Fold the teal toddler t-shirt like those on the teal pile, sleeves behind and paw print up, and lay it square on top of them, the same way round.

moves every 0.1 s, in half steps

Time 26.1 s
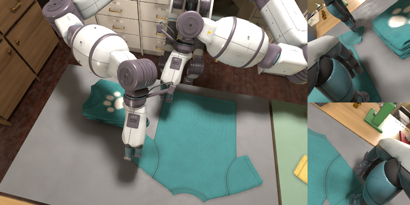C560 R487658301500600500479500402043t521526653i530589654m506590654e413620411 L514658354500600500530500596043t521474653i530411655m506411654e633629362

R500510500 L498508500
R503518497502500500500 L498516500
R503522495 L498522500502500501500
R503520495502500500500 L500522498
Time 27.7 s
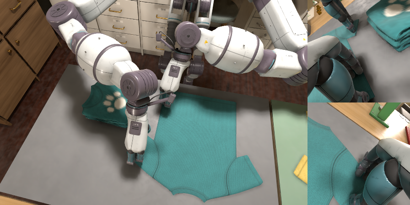C560 R488668301500600502479502402043t521526653i530589654m506590654e415624411 L513668354500600502530498595043t521474653i530411655m506411654e634635363

hold
hold
R500504500502500500500
hold
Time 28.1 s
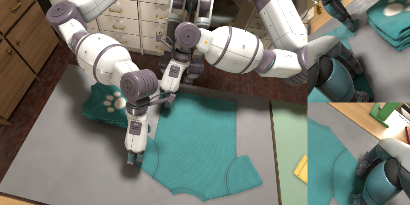C560 R488668300501600502479502402043t521526653i530589654m506590654e415624411 L513668354500600502530498595043t521474653i530411655m506411654e634635364

Rm500499500
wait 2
R500506502498500500500 L500502500498500500500
R500506502496500501500 L500506500494500501500
R500506502496500501500 L500508502492500502500
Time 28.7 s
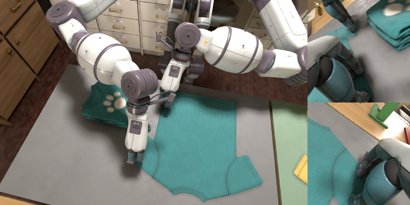C560 R488668301500600499479499402043t521527653i530589654m506589654e414625411 L513669354500600499530501596042t521474653i530411655m506411654e634636364

R500506500496500501500i501500501 L500506502494500501500
R500506500m499501501 L500508500496500501500
R500508500t500500501
Rm500501500
hold
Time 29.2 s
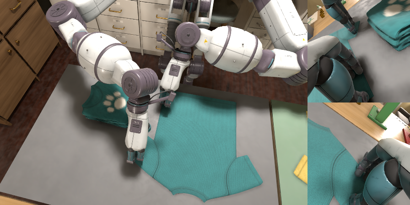C560 R488668301500600498479498402042t521527653i530589655m505590655e414625412 L513669354499600497530503595042t521473653i530411655m506411654e635636364

Rm501500499 L500506498
hold
Ri500501500
Lt501500501
Ri499501499
hold
Rt500503500i500497500m500499501 Lt501498500i500502500m500502500
R500508502t500506499i500496500m500496500 L499508496501500498500t500495500i500505500m500505500
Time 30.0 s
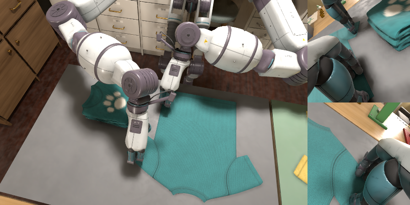C560 R488668301500600498479498402041t521528654i530588655m506589655e414625412 L513669354499600498530503595041t521473654i530412655m506412654e634636364

R501508504t500506500i500496500 L499508494t500494500i500505500
R499510504498498500500t501505500i500495500m500495500 L498506492502500500500t500494500i500505500m500505500
R499508504t501504500i500495500m500495500 L498506492t500494500i500506500m500505500
R501510504t500505500i500495500 L498506492t500494500i500506500m500505500
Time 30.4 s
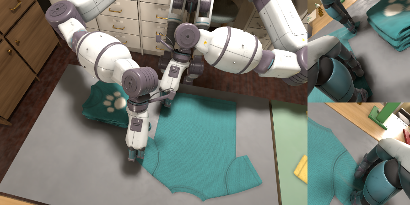C560 R488668302500600497479497402030t521533653i530583655m506583654e413625412 L513669353500600499530501595029t521467654i530419655m506418654e634636364

R501510504t500504500i500495500m500495500 L498506492t500494500i500506500m500505500
R501508504t500504500i500495500m500495500 L498508492t501493499i500506500m500505500
R499508504t500505500i500495500 L498508492t501493499i500506500m500505500
R501510504t500505500i500494500m499495500 L498506492t501493500i500506500m500505500
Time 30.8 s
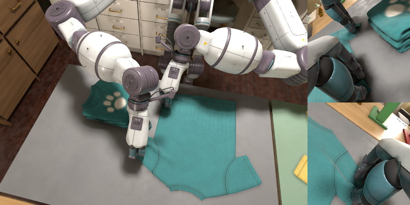C560 R489668303500600497479497402021t521537653i530578655m506578654e413625413 L513669352500600499530501595017t521462653i530425655m506424654e634636364

R501510504t500505500i500494500m499495500 L500506492t500495500i500506500m500505500
R501510504t500505500i500494500m500495500 L501508494t500495500i500506500m500505500
R501508504t500505500i500494500m500495500 L499508494t500494500i500507500m500505500
R501510504t500505500i500494500m500495500 L498508492t500494500i500507500m500505500
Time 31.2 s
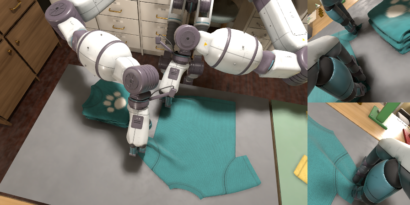C560 R489668304500600497479497402008t521543654i530570655m506571655e412625413 L513669351500600499530501595004t521456654i530433656m506430655e634636364

R501510504t500506500i500493500m500495500 Lt500494500i500508499m500505500
Rt500506500i500493500m500495500 L499508496t500498499m500505500
Rt500506500i500492499m500495500 Lm500506500
R498510500t500507499m500494499 L500508498m500507499
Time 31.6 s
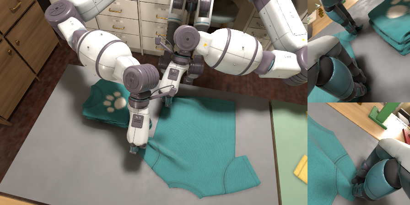C560 R489668305500600497479497402000t521547654i530565656m505566655e412625414 L512669350500600499530501596001t521458654i530437655m506436655e634636364

Rt500503499i500496499m500494500 Lt501482495i500510496m500504497
Rt501516495i499488496m501495498 Lt503469489i499518492m501506495
R500508500t503529489i499480492m501492495 Lt505459484i498524489m501509494
Rt505539483i498473488m501489493 Lt505460483
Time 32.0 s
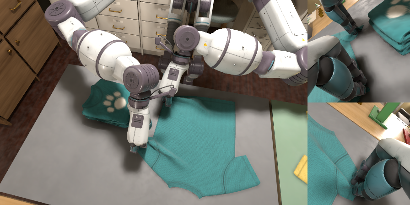C560 R489668305500600497479497402000t521549654i534562655m506563654e412625414 L512669350500600499530501595000t520456654i530440654m506437653e634636364

L501506498
Ri493478489
Ri496477489
hold
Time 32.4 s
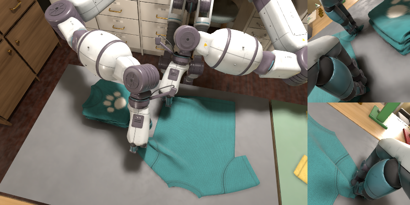C560 R489668305500600497480497402000t520550654i531563655m505563654e412625414 L512669350500600499530501595000t520456654i530439654m506437653e634636364

R498504499500502502500
R500488498502502508500 L502496500501500506500
R505472495506502515500i497475488 L506486499503500514500
R511458495507502519500 L508480498504500518500
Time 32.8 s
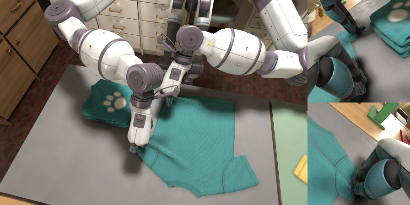C560 R489666304494600499479498402000t520551654i531563655m505563654e414623411 L512668350495600500530501595000t520456654i530439654m506437653e636636365

R516456496505500519500 L512478497503500520500
R518458496503500520500 L510478498503500520500
R519462495505500519500 L512478497505500519500
R523462494505500519500 L514480497505500519500
